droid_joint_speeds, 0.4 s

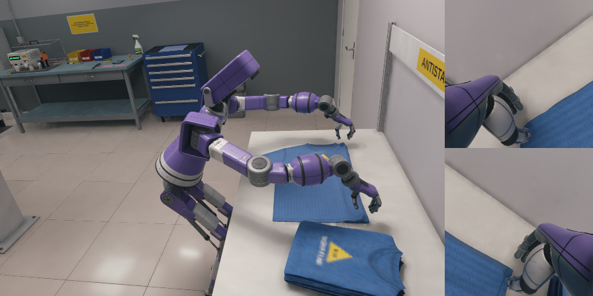R joints 105 38 -68 53 -116 56 -164, 723 -312 73, -1 0 -100, 100 0 -1, 34, tips 15 22 124, 21 71 126, 4 71 125, -12 72 122. L joints 106 37 -71 54 64 -56 18, 726 298 72, 0 1 -100, -100 0 0, 35, tips 15 -22 124, 21 -71 125, 4 -72 125, -13 -72 121. Torso joints 366. Base. Camera 466 -1424 939, -22 86 -46, 98 18 -11

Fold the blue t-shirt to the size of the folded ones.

[-0.06, 0.25, -0.01, 0.49, -0.07, 0.09, 0.26, 0.64, 0.000, 0.000, 0.000, 0.000, 0.000, 0.000, 0.000, 0.000, 0.000, 0.000, 0.000, 0.000, -0.06, 0.26, 0.01, 0.50, -0.09, -0.10, 0.27, 0.64, 0.000, 0.000, 0.000, 0.000, 0.000, 0.000, 0.000, 0.000, 0.000, 0.000, 0.000, 0.000, 0.000, 0.000, 0.000, 0.000]
